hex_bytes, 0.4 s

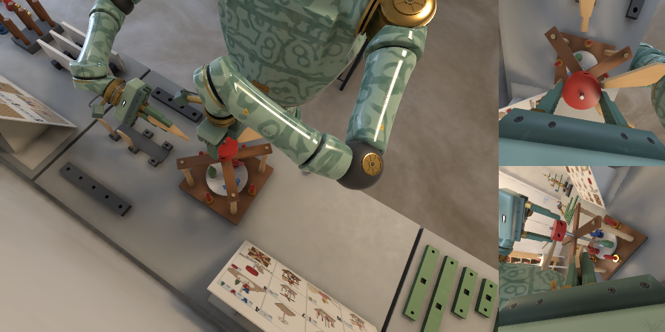R -187 608 375, 82 39 -41, -55 74 -39, 4. L -35 574 309, -1 100 1, 54 0 84, 67. Base. Camera 832, 4 92 40, 100 -5 0

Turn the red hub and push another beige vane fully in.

7EA64393B968A5799FFF78008008008008008007B5800800800
